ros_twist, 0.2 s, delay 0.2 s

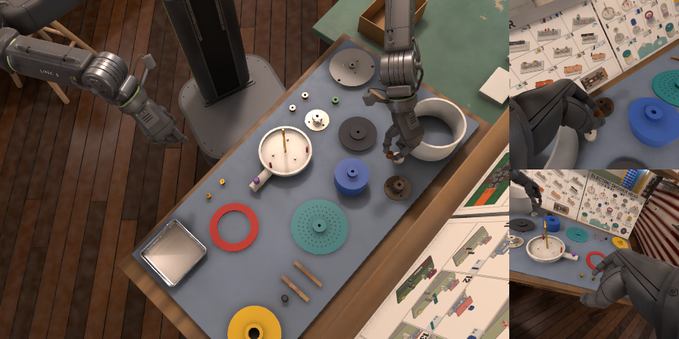R 463 -238 1036, -8 31 -95, 99 9 -5, 24, tips 12 14 104, 12 65 105, 5 36 62, -8 34 55, -18 33 50. L 714 169 945, 8 -37 -93, -98 -21 0, 5, tips 13 -26 104, 14 -48 106, 5 -38 53, -8 -35 47, -18 -35 43. Base. Camera 983 -206 1904, -37 8 -92, 45 89 -11

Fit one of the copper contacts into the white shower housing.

right_twist: {linear: {x: -0.009, y: 0.204, z: -0.087}, angular: {x: -0.07, y: -0.07, z: 0.22}}
right_gripper: {position: 0.024}
right_thumb: {thumb_x: 0.000, thumb_y: 0.000, thumb_z: 0.000}
right_index: {index_x: 0.000, index_y: 0.000, index_z: 0.000}
right_middle: {middle_x: 0.000, middle_y: 0.000, middle_z: 0.000}
right_ring: {ring_x: 0.000, ring_y: 0.000, ring_z: 0.000}
right_little: {little_x: 0.000, little_y: 0.000, little_z: 0.000}
left_twist: {linear: {x: -0.114, y: -0.154, z: -0.010}, angular: {x: 0.01, y: 0.00, z: -0.59}}
left_gripper: {position: 0.000}
left_thumb: {thumb_x: 0.000, thumb_y: 0.000, thumb_z: 0.000}
left_index: {index_x: 0.000, index_y: 0.000, index_z: 0.000}
left_middle: {middle_x: 0.000, middle_y: 0.000, middle_z: 0.000}
left_ring: {ring_x: 0.000, ring_y: 0.000, ring_z: 0.000}
left_little: {little_x: 0.000, little_y: 0.000, little_z: 0.000}
cmd_vel: {linear: {x: 0.000, y: 0.000}, angular: {z: 0.00}}
